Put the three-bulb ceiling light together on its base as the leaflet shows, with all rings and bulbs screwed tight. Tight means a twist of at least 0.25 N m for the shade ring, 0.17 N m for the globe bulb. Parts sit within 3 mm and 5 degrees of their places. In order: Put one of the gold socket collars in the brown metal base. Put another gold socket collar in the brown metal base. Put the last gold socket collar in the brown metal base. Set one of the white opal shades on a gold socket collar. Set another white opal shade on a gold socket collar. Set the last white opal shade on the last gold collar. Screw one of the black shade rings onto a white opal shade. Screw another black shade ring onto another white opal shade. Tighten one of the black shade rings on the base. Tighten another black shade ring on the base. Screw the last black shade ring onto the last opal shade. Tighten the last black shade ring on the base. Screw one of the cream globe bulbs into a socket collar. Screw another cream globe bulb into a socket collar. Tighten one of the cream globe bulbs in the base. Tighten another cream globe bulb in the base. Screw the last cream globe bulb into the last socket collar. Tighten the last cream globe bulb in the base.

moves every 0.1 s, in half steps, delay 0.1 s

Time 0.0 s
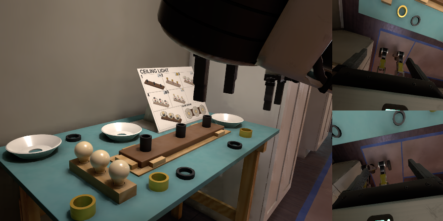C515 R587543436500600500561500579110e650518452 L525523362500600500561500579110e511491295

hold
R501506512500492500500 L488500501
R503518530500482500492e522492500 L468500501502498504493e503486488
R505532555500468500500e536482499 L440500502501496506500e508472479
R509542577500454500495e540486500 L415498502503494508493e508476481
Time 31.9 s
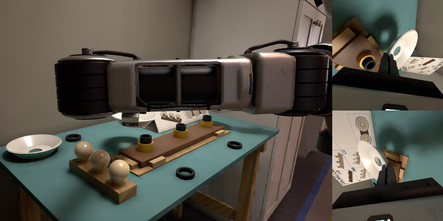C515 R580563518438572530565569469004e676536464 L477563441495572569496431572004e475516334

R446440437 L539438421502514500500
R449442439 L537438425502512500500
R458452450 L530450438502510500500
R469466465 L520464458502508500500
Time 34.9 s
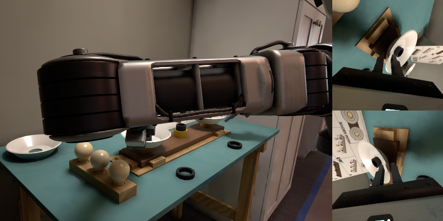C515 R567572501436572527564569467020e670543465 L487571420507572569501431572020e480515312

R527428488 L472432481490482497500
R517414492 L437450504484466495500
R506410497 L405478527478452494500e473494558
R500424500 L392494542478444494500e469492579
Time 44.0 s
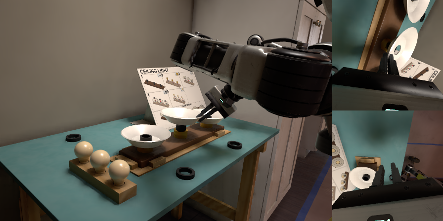C515 R596547516500600500590500457020e652516477 L535563466437572528436431533004e516503407

L500438500
L500444500
L500454500e505468494
L500474500e504476496
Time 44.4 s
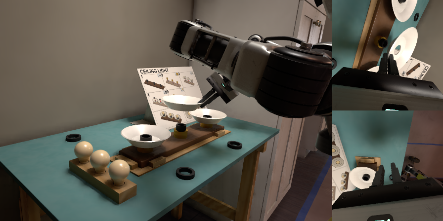C515 R596546516500600500590500457020e652516477 L535550466437573528435431533004e515496406

Le504492500
hold
L500500500
L500500500
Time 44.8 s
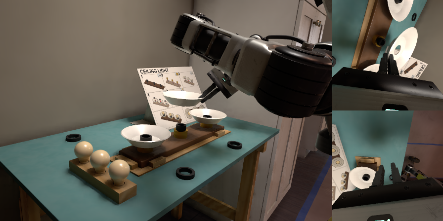C515 R596547516500600500591500457020e652516477 L535547466437572528436431533004e516493405

L500516500
L500534500
L500554502502500500500
L500566502
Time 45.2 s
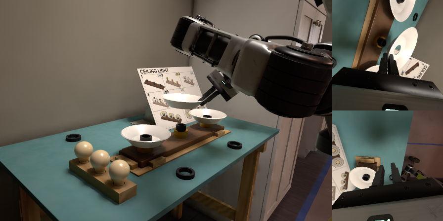C515 R596547516500600500590500457020e652516477 L535551466437572528436431533004e516495406

L500568500
L502560500502500500500
L500542500
L500526500
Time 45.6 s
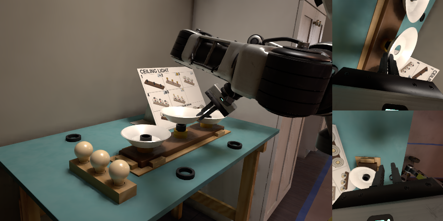C515 R596547516500600500590500457020e652516477 L535565467437572529435431532004e516503408

L500514500
L500508500
L500508498
L500510498
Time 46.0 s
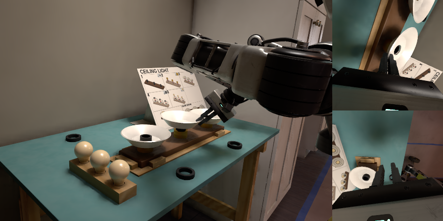C515 R596546516500600500590500457020e652516477 L535568467437572529436430531004e517505408

L500512498
L500514498
L500516498
L500518498
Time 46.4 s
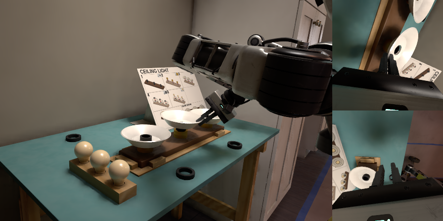C515 R596546516500600500590500457020e652516477 L535569467436571530437429531004e517505408

L500520500
L500520500
L498520500
L498522500
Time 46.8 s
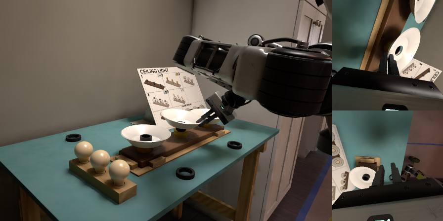C515 R596546516500600500590500457020e652516477 L535570467435570530437429531005e518506409

L496522500
L496520500
hold
hold
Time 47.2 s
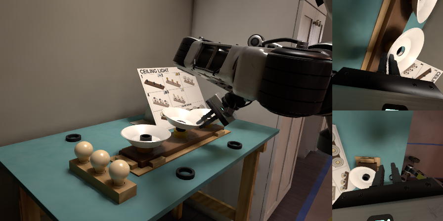C515 R596546516500600500590500457020e652516477 L535571467435570530437429531007e518507409

hold
L494502499
L494488499
L496472500
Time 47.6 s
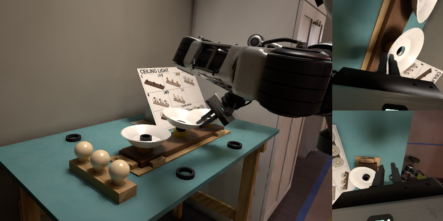C515 R596547516500600500590500457020e652516477 L535570467436571530437429531006e518506409

L500468498
L498448500
L500438500
L500436500
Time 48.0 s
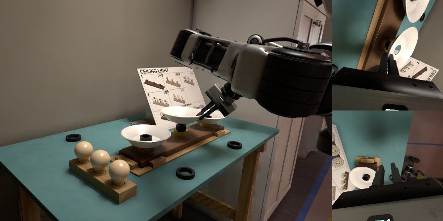C515 R596546516500600500590500457020e652516477 L535561467437572529435431532004e516502407

L500438500
L500444500
L500454500
L500474500500500500500
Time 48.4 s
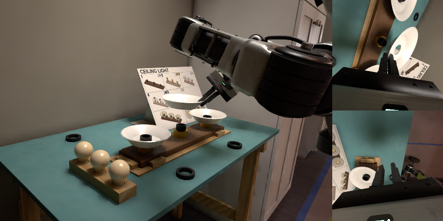C515 R596546516500600500590500457020e652516477 L535549467438573529435431532004e515495406

hold
hold
hold
L500518500502500502500
L500536500
